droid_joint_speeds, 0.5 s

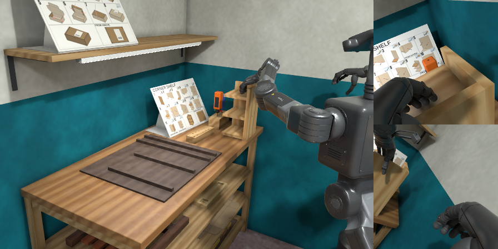R joints 60 80 -19 128 77 -69 32, 435 -300 351, 41 12 -91, 87 24 42, 70, tips 15 4 124, 21 89 125, 4 89 125, -12 90 122, -28 92 108. L joints 95 -2 -64 40 36 -76 76, 737 14 266, 24 -25 -94, -85 -52 -8, 84, tips 15 2 124, 21 -96 125, 4 -98 125, -12 -100 121, -27 -96 106. Torso joints 262. Base. Camera -756 990 689, 88 -35 -34, -36 -93 3

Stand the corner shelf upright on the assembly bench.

[-0.01, 0.01, 0.00, 0.00, 0.00, 0.01, 0.00, 0.27, 0.000, 0.000, 0.000, 0.000, 0.000, 0.000, 0.000, 0.000, 0.000, 0.000, 0.000, 0.000, 0.000, 0.000, 0.000, 0.07, 0.05, -0.12, 0.05, 0.14, -0.01, 0.03, 0.14, 0.000, 0.000, 0.000, 0.000, 0.000, 0.000, 0.001, 0.002, 0.000, 0.000, 0.005, 0.000, 0.000, 0.000, 0.000, 0.002, 0.000, 0.000, 0.000]
